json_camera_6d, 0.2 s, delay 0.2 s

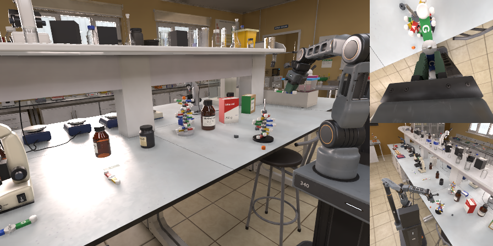R 568 -180 1143, -14 78 61, 91 -15 39, 17. Base. Camera 1369, -5 -96 -26
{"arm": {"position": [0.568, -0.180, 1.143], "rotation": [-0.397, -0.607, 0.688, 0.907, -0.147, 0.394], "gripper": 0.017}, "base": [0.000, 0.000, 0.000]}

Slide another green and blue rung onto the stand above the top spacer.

{"arm": {"position": [0.535, -0.180, 1.173], "rotation": [-0.397, -0.607, 0.688, 0.907, -0.147, 0.394], "gripper": 0.000}, "base": [0.000, 0.000, 0.000]}
